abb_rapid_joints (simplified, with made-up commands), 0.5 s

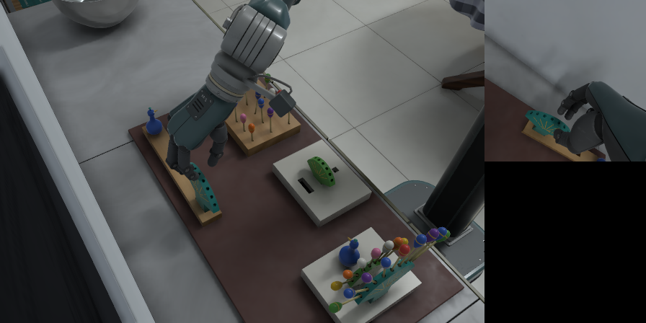R joints 85 28 -78 69 57 -69 43, 732 -106 1016, 0 -1 -100, 100 0 0, 22, tips 15 28 124, 24 66 125, 6 65 125, -10 40 66, -22 39 60. Torso joints 700. Base. Camera 905 301 1585, -32 -52 -79, -85 53 0
MoveAbsJ [84.9,28.0,-78.2,69.3,57.1,-69.5,43.2], v10, fine, tool0;
g_MoveTo 21.9;
Set_thumb [14.8,28.5,124.3];
Set_index [23.9,65.6,125.5];
Set_middle [6.2,65.2,125.2];
Set_ring [-9.5,40.4,65.9];
Set_little [-21.7,38.8,59.6];
Set_torso [699.9];
Set_base [0.0,0.0,0.0];

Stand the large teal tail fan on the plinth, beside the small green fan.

MoveAbsJ [84.8,27.4,-78.0,67.7,57.2,-69.0,42.2], v20, fine, tool0;
g_MoveTo 22.3;
Set_thumb [14.9,27.9,124.3];
Set_middle [6.4,65.7,125.2];
Set_ring [-9.6,40.4,65.5];
Set_little [-21.5,38.7,59.6];
Set_base [-0.1,-0.1,0.0];
